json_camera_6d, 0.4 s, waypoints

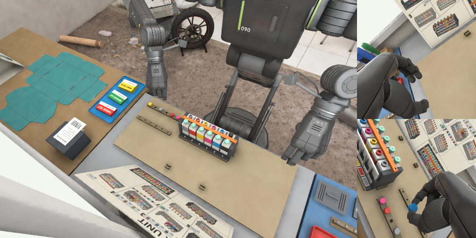R -55 -94 815, 8 56 83, 3 83 -56, 5, tips 15 33 124, 16 60 125, 7 45 65, -10 41 58, -21 41 52. L 325 90 594, 8 55 83, 54 -72 43, 40, tips 15 -19 124, 24 -74 125, 6 -74 125, -10 -41 66, -22 -39 59. Base. Camera 772, -8 -56 -83
{"right": {"position": [-0.055, -0.094, 0.815], "rotation": [0.997, -0.069, -0.046, 0.032, 0.828, -0.559], "gripper": 0.005, "thumb": [0.015, 0.033, 0.124], "index": [0.016, 0.060, 0.125], "middle": [0.007, 0.045, 0.065], "ring": [-0.010, 0.041, 0.058], "little": [-0.021, 0.041, 0.052]}, "left": {"position": [0.325, 0.090, 0.594], "rotation": [-0.838, -0.413, 0.358, 0.540, -0.723, 0.431], "gripper": 0.040, "thumb": [0.015, -0.019, 0.124], "index": [0.024, -0.074, 0.125], "middle": [0.006, -0.074, 0.125], "ring": [-0.010, -0.041, 0.066], "little": [-0.022, -0.039, 0.059]}, "base": [0.000, 0.000, 0.000]}

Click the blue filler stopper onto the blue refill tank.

{"right": {"position": [0.040, -0.041, 0.770], "rotation": [0.886, -0.420, 0.198, 0.458, 0.717, -0.526], "gripper": 0.000, "thumb": [0.016, 0.039, 0.122], "index": [0.016, 0.055, 0.124], "middle": [0.007, 0.045, 0.065], "ring": [-0.010, 0.041, 0.058], "little": [-0.021, 0.041, 0.052]}, "left": {"position": [0.325, 0.091, 0.594], "rotation": [-0.838, -0.414, 0.357, 0.541, -0.723, 0.430], "gripper": 0.040, "thumb": [0.015, -0.019, 0.124], "index": [0.024, -0.074, 0.125], "middle": [0.006, -0.074, 0.125], "ring": [-0.010, -0.041, 0.065], "little": [-0.021, -0.040, 0.060]}, "base": [0.000, 0.000, 0.000]}
